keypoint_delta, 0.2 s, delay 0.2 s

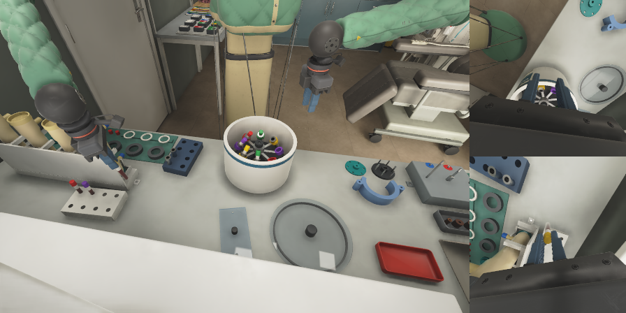R -354 469 429, 12 99 7, 42 2 -91, 15. L 255 407 638, 4 100 2, 23 1 -97, 32. Base. Camera 1429, 0 72 70, 100 -1 0

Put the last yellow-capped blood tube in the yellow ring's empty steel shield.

R589475526525495500511495526 L529487510492499494492501494 B500500500
